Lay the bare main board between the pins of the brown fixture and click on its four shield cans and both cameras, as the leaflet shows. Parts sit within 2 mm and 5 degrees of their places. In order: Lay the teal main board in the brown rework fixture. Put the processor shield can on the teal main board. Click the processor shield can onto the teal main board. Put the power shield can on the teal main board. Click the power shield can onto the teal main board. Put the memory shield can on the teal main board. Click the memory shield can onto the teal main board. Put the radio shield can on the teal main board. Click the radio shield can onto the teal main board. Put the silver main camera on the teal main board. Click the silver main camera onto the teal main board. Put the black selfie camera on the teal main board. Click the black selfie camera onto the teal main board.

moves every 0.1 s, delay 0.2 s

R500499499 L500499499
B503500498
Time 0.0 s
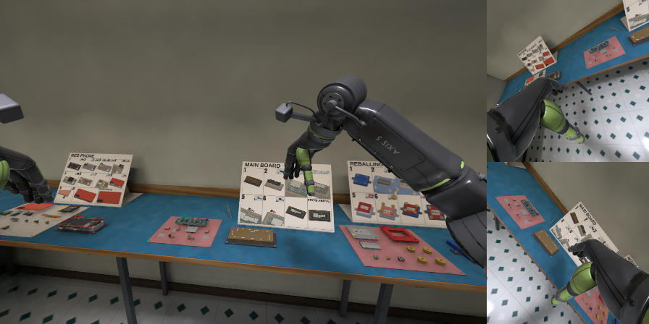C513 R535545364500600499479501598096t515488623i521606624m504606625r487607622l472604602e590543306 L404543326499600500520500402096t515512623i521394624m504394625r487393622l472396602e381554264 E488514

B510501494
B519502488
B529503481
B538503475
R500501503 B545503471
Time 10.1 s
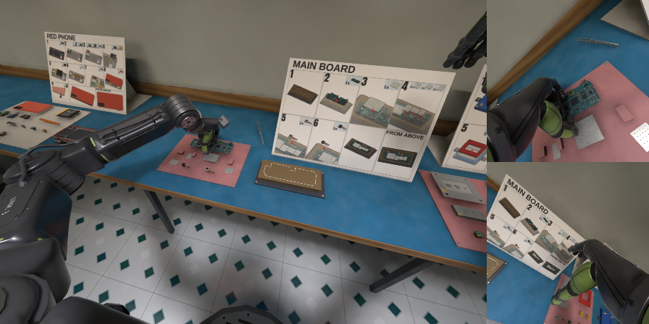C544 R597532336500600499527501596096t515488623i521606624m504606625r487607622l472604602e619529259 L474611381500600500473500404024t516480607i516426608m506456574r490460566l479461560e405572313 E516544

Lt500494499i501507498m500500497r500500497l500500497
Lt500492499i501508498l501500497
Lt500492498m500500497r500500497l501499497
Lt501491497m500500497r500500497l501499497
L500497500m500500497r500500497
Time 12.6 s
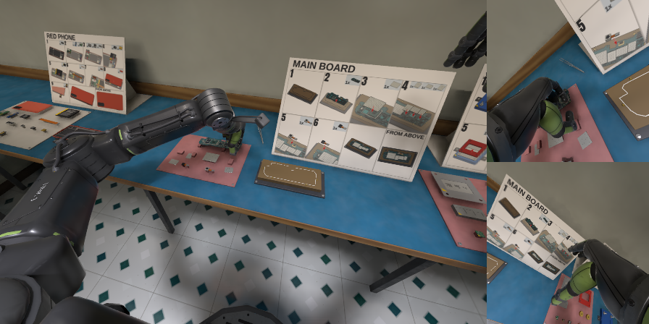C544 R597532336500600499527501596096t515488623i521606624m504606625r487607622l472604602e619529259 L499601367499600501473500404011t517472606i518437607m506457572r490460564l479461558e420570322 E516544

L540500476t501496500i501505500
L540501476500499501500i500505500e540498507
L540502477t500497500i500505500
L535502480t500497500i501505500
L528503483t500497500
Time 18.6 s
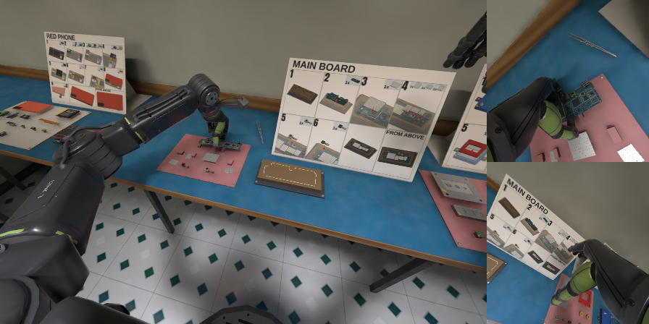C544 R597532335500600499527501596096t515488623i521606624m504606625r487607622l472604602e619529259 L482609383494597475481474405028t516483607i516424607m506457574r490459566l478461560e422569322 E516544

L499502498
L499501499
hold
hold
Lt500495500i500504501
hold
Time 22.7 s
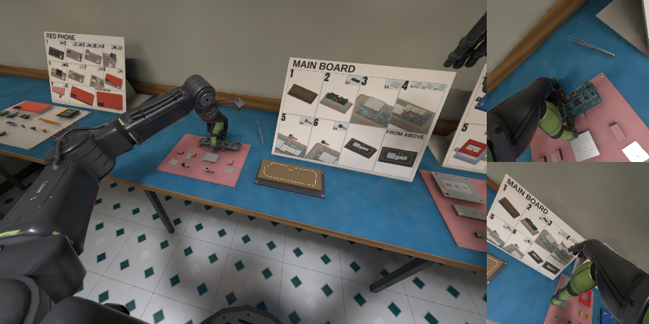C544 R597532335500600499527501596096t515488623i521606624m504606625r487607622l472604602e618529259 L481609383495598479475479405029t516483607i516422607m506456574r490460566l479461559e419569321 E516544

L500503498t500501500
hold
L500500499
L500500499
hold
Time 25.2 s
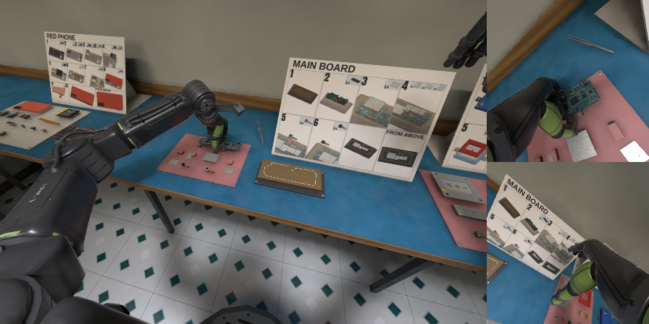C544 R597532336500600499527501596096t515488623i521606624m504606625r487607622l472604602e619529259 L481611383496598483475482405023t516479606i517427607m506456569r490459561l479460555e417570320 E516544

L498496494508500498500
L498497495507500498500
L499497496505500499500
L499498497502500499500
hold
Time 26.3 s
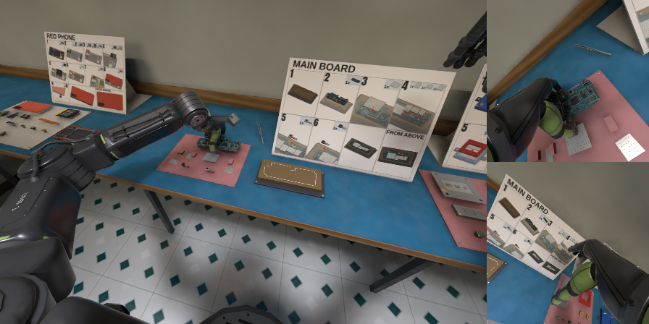C544 R597532336500600499527501596096t515488623i521606624m504606625r487607622l472604602e619529259 L481609380500600499475500403022t516479606i517427608m506456569r490459561l479460555e409572315 E516544

L526489483500500501500
L534490478500501501500e521495512
L540492474
L543494473
L544496472500501501500
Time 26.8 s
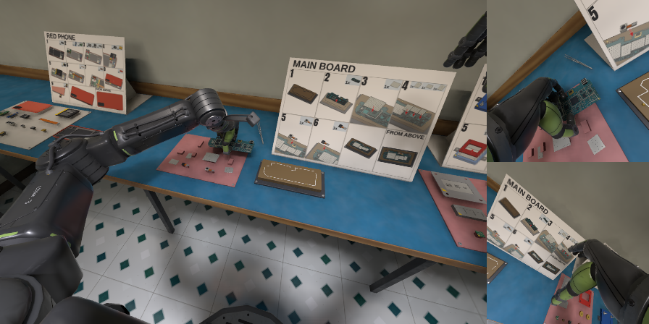C544 R597532336500600499527501596096t515488623i521606624m504606625r487607622l472604602e619529259 L494603371500600500474500403022t517479606i517427608m506456569r490459561l479460555e416571319 E516544

L543497472
L542498473
L542500473
L541501473500501501500e540500505
L536502476e536498503
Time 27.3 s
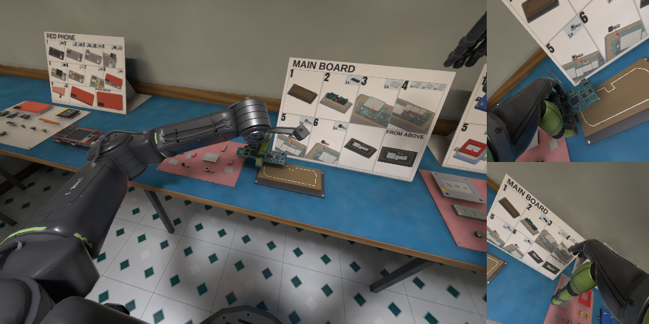C544 R597532336500600499527501596096t515488623i521606624m504606625r487607622l472604602e618529259 L518602356499600501473500404022t517479606i517427608m506456569r490459561l479460555e435572325 E516544

L530503480e530500501
L521505486
L514504491
L507503494
L502503497
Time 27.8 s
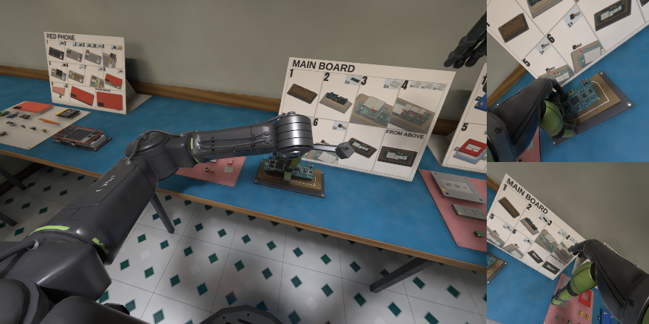C544 R597532336500600499527501596096t515488623i521606624m504606625r487607622l472604602e618529259 L534604346497600501473500404022t517479606i517427608m506456569r490459561l479460555e452572327 E516544

hold
hold
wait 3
L498499499
hold
hold
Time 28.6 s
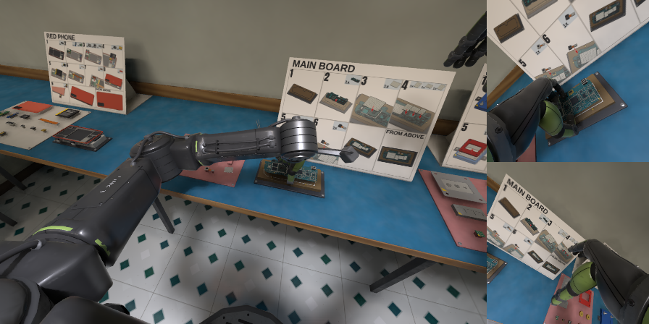C544 R597532336500600499527501596096t515488623i521606624m504606625r487607622l472604602e618529259 L536605345498600501472500404022t517479606i517427608m506456569r490459561l479460555e455573327 E516544

hold
L499503500501501500500
L499507500
L498507500500501500500
L499505500
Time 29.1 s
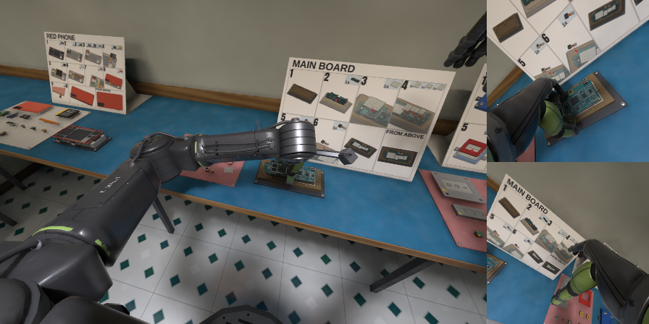C544 R597532336500600499527501596096t515488623i521606624m504606625r487607622l472604602e618529259 L536606345497600501472501404022t517479606i517427608m506456569r490459561l479460555e454573326 E516544

L499503499
L499502499
hold
hold
L499500499t500497499i500503499
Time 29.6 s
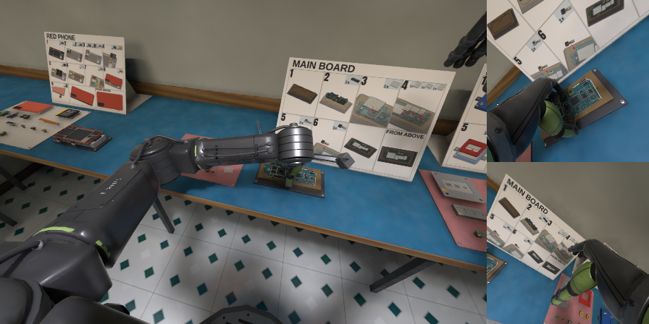C544 R597532335500600499527501596096t515488623i521606624m504606625r487607622l472604602e618529259 L536609345498600501471501404022t517479606i517427607m506456569r490459561l479460555e453575326 E516544

L499499499t500499500i500501500
Lt500501500i500499500
L499498500t499503500i500497500
L499496499t498504500i500496500
L499494499t500504500
L499491499t500502500i499498500m500500503r500500502l500500502
L499489500m500500504r500501503l500501502
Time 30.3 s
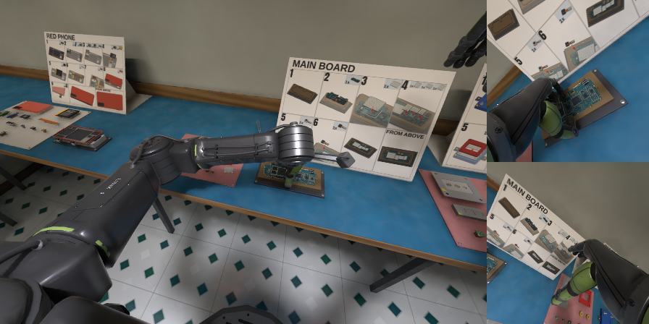C544 R597532336500600499527501596096t515488623i521606624m504606625r487607622l472604602e618529259 L536608345497600501471500404027t516482607i517424607m506456569r490459561l479460555e454575326 E516544

L499489500m500500504r500501503l500501503
L499492500m500500503r500500502
L499496499r500500502l500500502
Lr500500502
hold
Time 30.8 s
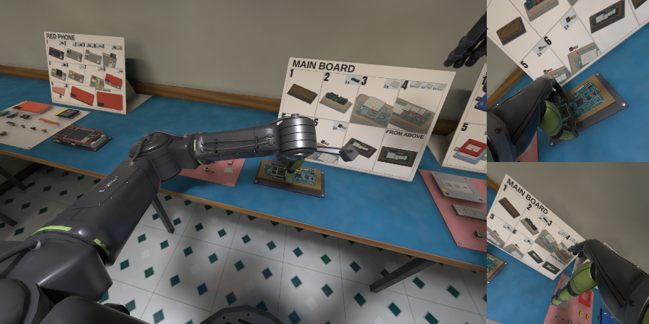C544 R597532336500600499527501596096t515488623i521606624m504606625r487607622l472604602e618529259 L536604345497600501471500404029t516483607i516423607m506457574r490460564l479461559e454573327 E516544

hold
L494494501t500499500i500501500
L487490504t500495499i500505499m500500499r500500499l500500499
L478490507t500498500i500501500m500500501r499500500l501500500
L470491510t501494499i501505499m500500498r500500498l500500499e470494501
L460493513500499499500t501501500i500499501m500500501r500500501l500500501
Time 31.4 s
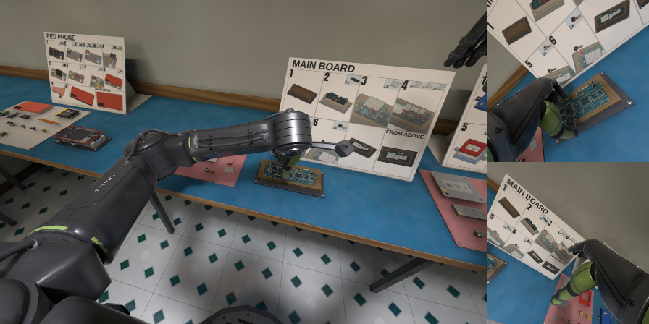C544 R597532336500600499527501596096t515488623i521606624m504606625r487607622l472604602e618529259 L532601346497600501471500404025t516481606i516426607m506457574r490460565l479461559e452572327 E516544

L453494515t500502500
L450497516m500500501r500500501
L450499516
L451500516499500499500
L451501517e455496482
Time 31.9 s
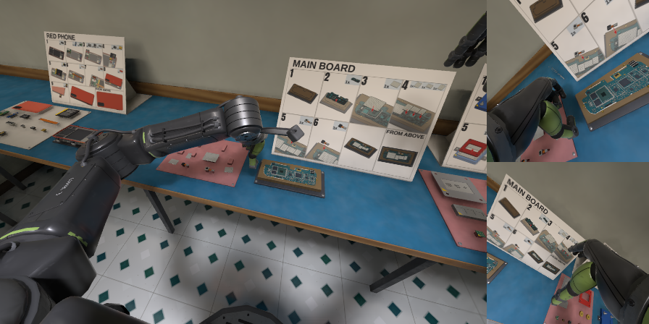C544 R597532336500600499527501596096t515488623i521606624m504606625r487607622l472604602e618529259 L509599354498600501472501404026t516481606i516425608m506457574r490460566l478461560e430571325 E516544

L451505517
L452506516
L458508513500499500500
L467510511
L478511507
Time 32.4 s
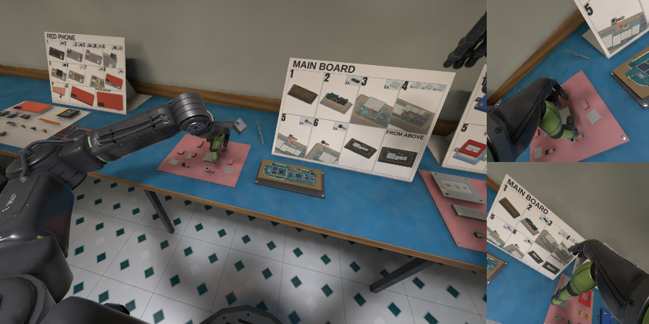C544 R597532336500600499527501596096t515488623i521606624m504606625r487607622l472604602e619529259 L482602364499600500472500404026t516481606i516425608m506457574r490460566l478461560e407570315 E516544

L487510504
L494507501
L498504500
hold
hold
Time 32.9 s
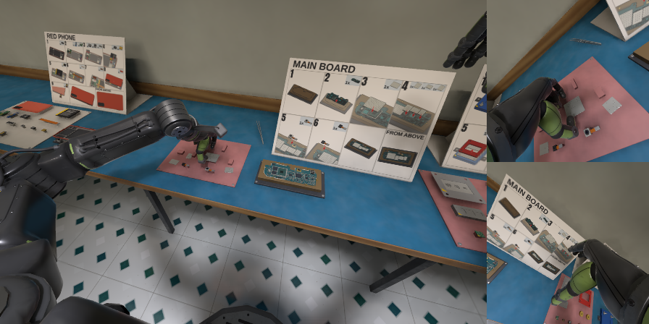C544 R597532336500600499527501596096t515488623i521606624m504606625r487607622l472604602e619529259 L474607367500600500473500404026t516481606i516425608m506457574r490460566l478461560e399571309 E516544

hold
L500499499500500499500
hold
L500504499
L500508499
L500507499
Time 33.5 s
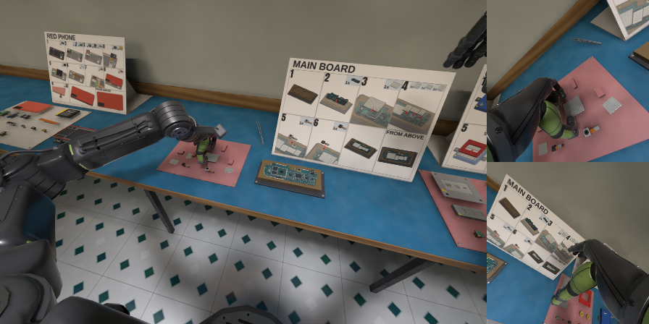C544 R597532336500600499527501596096t515488623i521606624m504606625r487607622l472604602e619529259 L474608367500600500473500404026t516481606i516425608m506457574r490460566l478461560e399571308 E516544

L500503499
L500501499
L500500499
hold
hold
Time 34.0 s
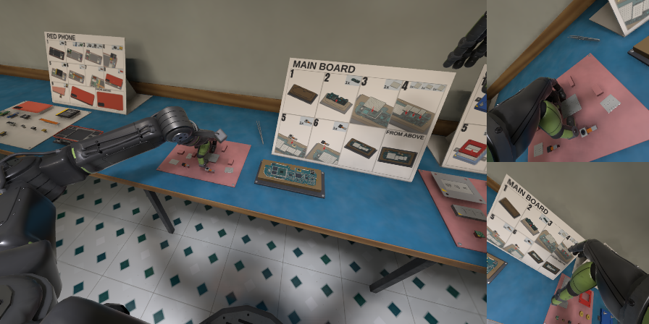C544 R597532336500600499527501596096t515488623i521606624m504606625r487607622l472604602e619529259 L474611367500600500473500404026t516481606i516425608m506457574r490460566l478461560e399572308 E516544

hold
hold
L500499499
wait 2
Lt500496500i500505500
hold
Lt501496500i501505500
Li501505500
Lt500503500i500501500
Lt499500500i500503499m500500499r500500499l500500499
Lt500496499i501504498m500500497r500500497l501500497
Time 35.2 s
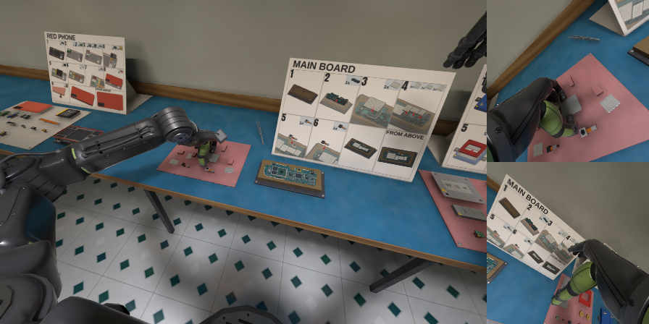C544 R597532336500600499527501596096t515488623i521606624m504606625r487607622l472604602e619529259 L474611367500600500473500404020t517479607i517430608m506457574r490460566l478461560e399572308 E516544

Lt500493498i501507497m500500497
Li501507498m500500497r500500497l501499497
Lt501496499i501506498m500500497r500500497
L501499499t500497499i501505498m500500497r500500497l500500498
L501497499m500500497l500500498
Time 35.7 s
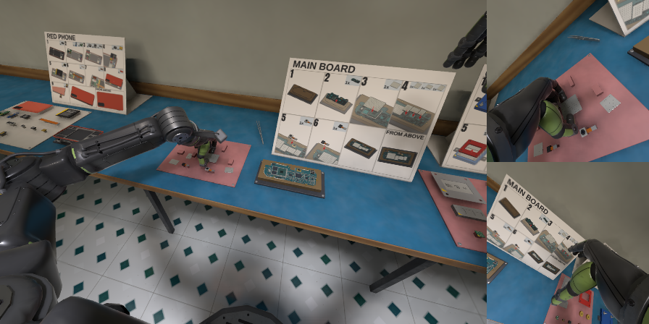C544 R597532336500600499527501596096t515488623i521606624m504606625r487607622l472604602e619529259 L474611367500600500473500404019t517478606i517431608m506456570r490460562l479460556e399572308 E516544

L500495499
L500493499r500499499l500499499
L500492499
L500492500
L500494500
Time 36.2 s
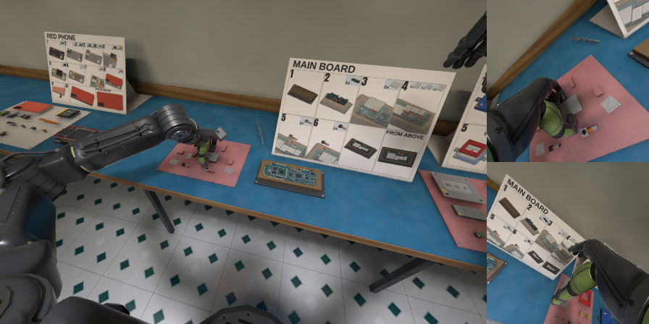C544 R597532336500600499527501596096t515488623i521606624m504606625r487607622l472604602e619529259 L474609366500600500473500404019t517477607i517431608m506456567r490459560l479460554e399572308 E516544

L500496499
hold
hold
hold
L505495498
L512491495
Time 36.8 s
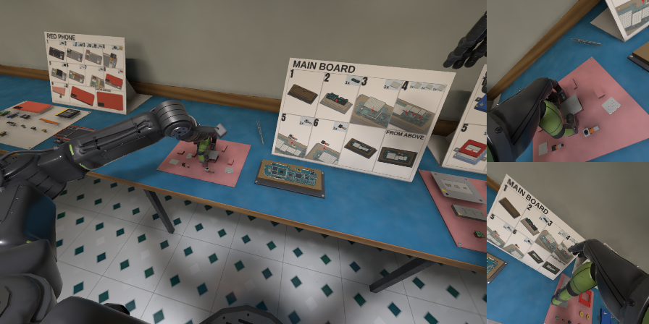C544 R597532336500600499527501596096t515488623i521606624m504606625r487607622l472604602e619529259 L474607367500600500473500404019t517477607i517431608m506456567r490459560l478459554e399571308 E516544

L522491492e514497512
L530492490500501501500
L539493487
L546495484
L548497483500501501500
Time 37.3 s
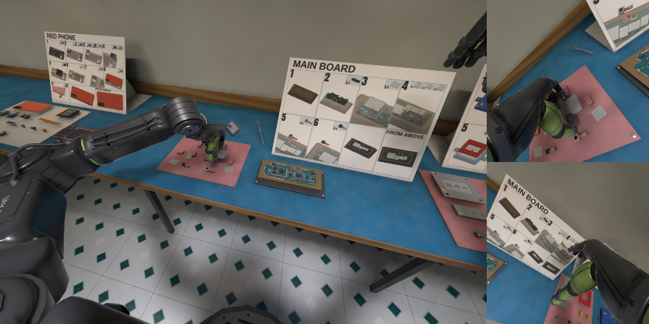C544 R597532336500600499527501596096t515488623i521606624m504606625r487607622l472604602e619529259 L483604364500600500472500404019t517477607i517431608m506456567r490459560l478459554e405570313 E516544

L548498484
L549500484501501501500
L548501484e545500513
L541502486500501500500
L532503488500501500500
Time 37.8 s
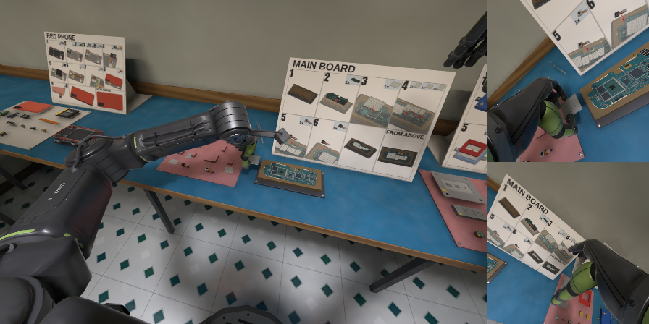C544 R597532336500600499527501596096t515488623i521606624m504606625r487607622l472604602e618529259 L509603355498600500470500404019t517477607i517431608m506456567r490459560l478459554e428573324 E516544

L524505491
L516505494
L508504496
L503502498
hold
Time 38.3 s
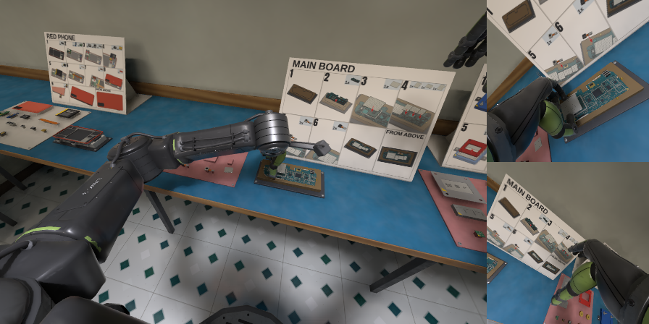C544 R597532336500600499527501596096t515488623i521606624m504606625r487607622l472604602e618529259 L526605350497600501470500405019t517477607i517431608m506456567r490459560l478459554e444574326 E516544

hold
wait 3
L498500499
hold
L498499500
hold
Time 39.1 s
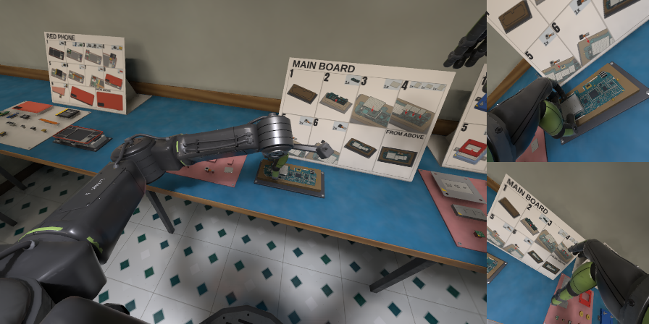C544 R597532336500600499527501596096t515488623i521606624m504606625r487607622l472604602e618529259 L527606349498600501469500405019t517477607i517431608m506456567r490459560l478459554e444575326 E516544

hold
L499501499500500501500
L499502499
L500503499
L499502500
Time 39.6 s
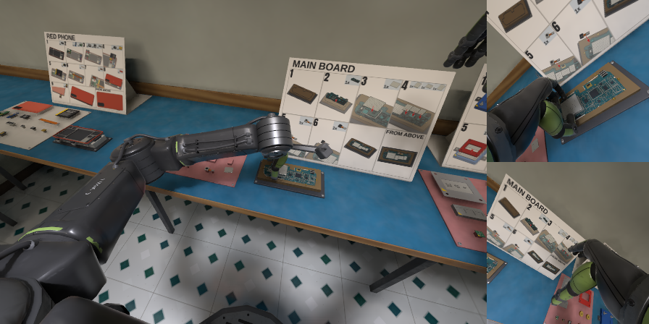C544 R597532336500600499527501596096t515488623i521606624m504606625r487607622l472604602e618529259 L526607349497600501469500405019t517477607i517431608m506456567r490459560l478459554e444575326 E516544

L499501500
hold
L499500499
hold
hold
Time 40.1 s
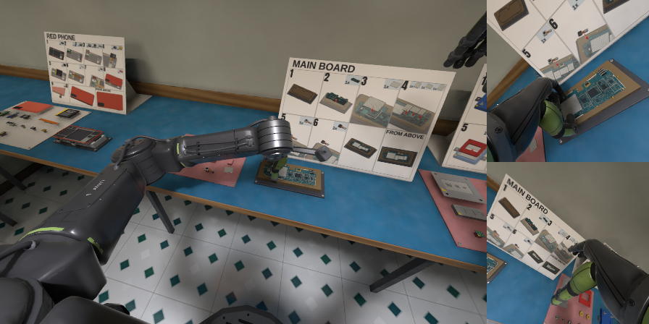C544 R597532336500600499527501596096t515488623i521606624m504606625r487607622l472604602e618529259 L526608349497600501469500405019t517477607i517431608m506456567r490459560l478459554e444575326 E516544

hold
Lt499499499i500503499
Lt499500500i500501500
Lt500502500i500498500
Lt500505501i500495500
Lt499507501i499493500m500500502r500500502l500500501
Lt499504500m500500504r500500503l500500502
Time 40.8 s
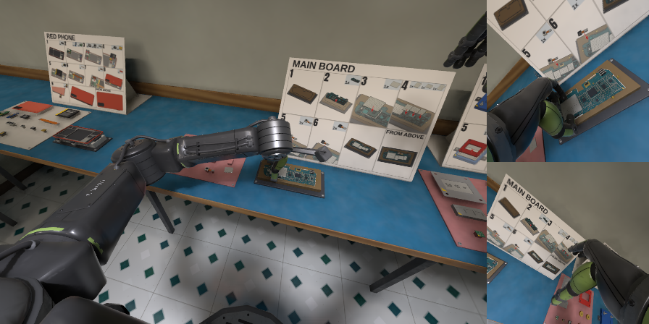C544 R597532336500600499527501596096t515488623i521606624m504606625r487607622l472604602e618529259 L526608349497600501469500405020t517478607i517430608m506456567r490459560l478459554e444575326 E516544

Lt499502499m500500505r500500503l500500503
Lt500500499m500500504r500500503l500500502
Li500499500m500500503l500500502
Lt500499500r500500502
L499498500r500500502
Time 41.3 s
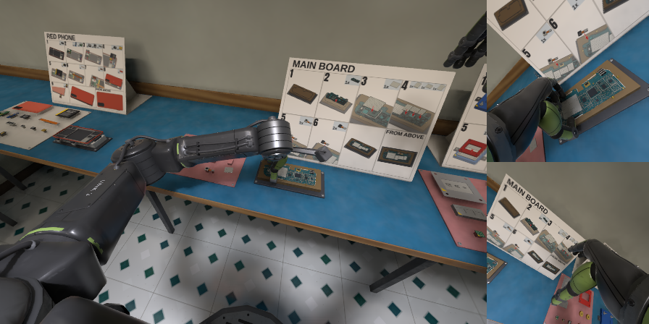C544 R597532336500600499527501596096t515488623i521606624m504606625r487607622l472604602e618529259 L526608349497600501469500405028t516483607i516424608m506457573r490459564l478459557e444575326 E516544

L499496500i500499500l500501501
L499495499
L500494499
L500495499l501501501
hold
hold
